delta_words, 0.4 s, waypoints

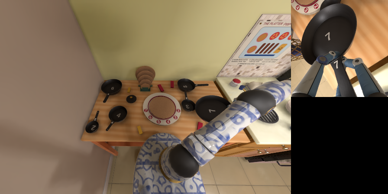R 580 559 363, -46 88 13, 85 40 34, 4, tips 0 -6 148, -13 2 127, 0 11 139. Base. Head 0 52. Camera 703, 0 78 62, 100 0 0

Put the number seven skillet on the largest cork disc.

R left 60 up 3 away 42 ccw 26 tipleft 3 open 4t500509495i496489489m512481486 B500500500
